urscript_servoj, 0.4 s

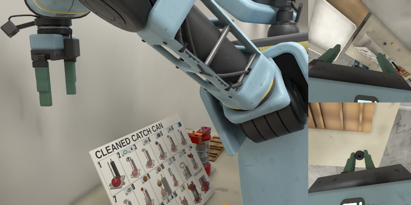R joints 104 109 -111 105 -96 75 -20, 219 -624 90, 0 -1 -100, 29 -96 1, 25. L joints -20 129 43 98 -55 93 -124, 402 356 411, 0 0 -100, 40 -92 0, 110. Torso joints 516. Base. Camera -50 755 515, 48 -85 -21, -87 -49 -2
servoj([1.8085, 1.9030, -1.9381, 1.8266, -1.6813, 1.3176, -0.3526]) # right
rq_move(196) # right
servoj([-0.3441, 2.2504, 0.7470, 1.7117, -0.9662, 1.6198, -2.1728]) # left
rq_move(0) # left
set_torso([0.516])
set_base([0.000, 0.000, 0.0000])

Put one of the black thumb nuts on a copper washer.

servoj([1.8271, 1.8781, -1.8812, 2.0933, -1.7048, 1.4185, -0.8840]) # right
rq_move(210) # right
servoj([-0.3402, 2.2500, 0.7483, 1.7113, -0.9658, 1.6216, -2.1725]) # left
